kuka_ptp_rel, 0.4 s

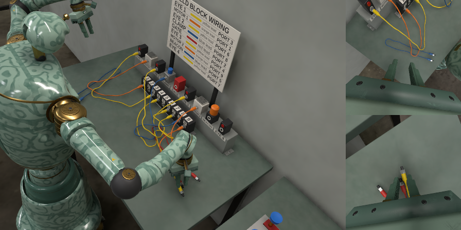R joints 93 89 -94 106 109 -106 159, 376 -543 905, -7 -23 -97, -96 28 0, 22. L joints 110 77 -73 118 150 -115 21, 412 311 1115, 16 -30 -94, -89 -45 -1, 32. Torso joints 287. Base. Camera -128 -950 1937, 49 50 -71, 79 -60 12

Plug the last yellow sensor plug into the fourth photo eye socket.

R: PTP_REL {A1 -2.47, A2 0.17, A3 -1.43, A4 -1.83, A5 -3.78, A6 5.79, A7 -4.58}
L: PTP_REL {A1 -0.03, A2 0.01, A3 0.00, A4 -0.04, A5 -0.01, A6 0.01, A7 -0.06}
